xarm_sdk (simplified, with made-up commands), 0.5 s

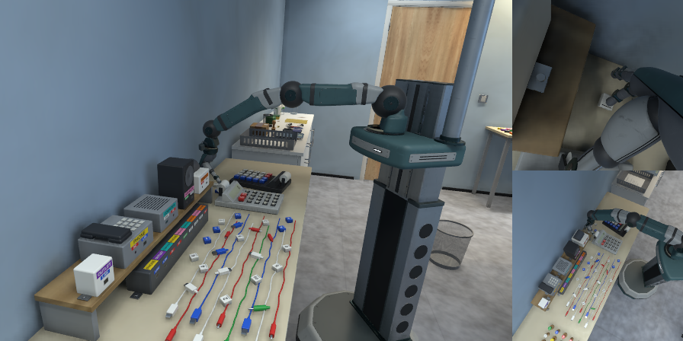R 635 -313 863, -29 45 -84, 52 -67 -53, 96, tips 20 -13 123, 26 140 101, 3 111 126. Base. Camera 846 963 1373, -29 -90 -32, -96 29 5
arm.set_servo_cartesian([634.9, -312.5, 862.8, -147.7, -1.9, 36.4])
arm.set_gripper_position(850)
arm.move_thumb(19.9, -13.1, 122.9)
arm.move_index(26.0, 139.8, 101.5)
arm.move_middle(3.0, 110.8, 126.4)
base.move(0.0, 0.0, 0.0)

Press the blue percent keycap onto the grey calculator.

arm.set_servo_cartesian([570.6, -326.9, 883.9, -146.9, -0.5, 51.0])
arm.move_thumb(19.8, -13.2, 123.6)
arm.move_index(26.1, 139.9, 101.4)
arm.move_middle(3.8, 113.8, 123.8)
base.move(-0.1, 0.0, 0.0)
